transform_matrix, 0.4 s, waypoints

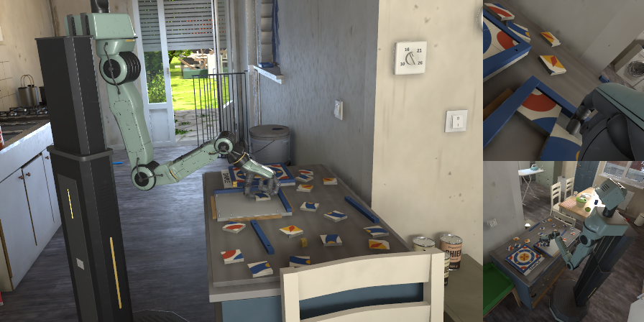R 369 -401 30, 2 -2 -100, 74 -67 3, 32, tips 21 21 132, 21 91 133, 8 54 75, -14 52 68. Base. Camera -811 -1398 617, 70 65 -27, 67 -74 -5
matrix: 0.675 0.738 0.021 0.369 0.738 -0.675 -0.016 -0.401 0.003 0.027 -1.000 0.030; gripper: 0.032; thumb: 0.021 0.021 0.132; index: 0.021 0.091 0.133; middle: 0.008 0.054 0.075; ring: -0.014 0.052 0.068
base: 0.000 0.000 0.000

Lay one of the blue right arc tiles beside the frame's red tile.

matrix: 0.675 0.735 0.071 0.368 0.738 -0.672 -0.061 -0.403 0.003 0.093 -0.996 0.038; gripper: 0.034; thumb: 0.020 0.019 0.136; index: 0.020 0.093 0.137
